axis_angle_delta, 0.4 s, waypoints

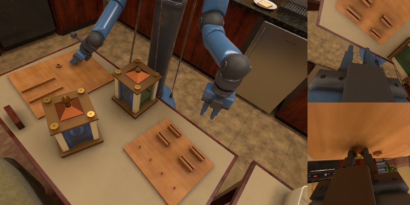R 335 -367 33, 10 -64 -76, 99 16 0, 25. L 502 379 220, 0 0 -100, 1 -100 0, 28. Base. Camera 992 280 765, -62 -14 -77, -37 92 13

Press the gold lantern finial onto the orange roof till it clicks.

right position: 0.3 -0.1 0.8; rotation: 0.98 0.19 0.00 1.5; gripper: 0.0
left position: 0.0 0.0 0.0
base: 0.0 0.0 0.0
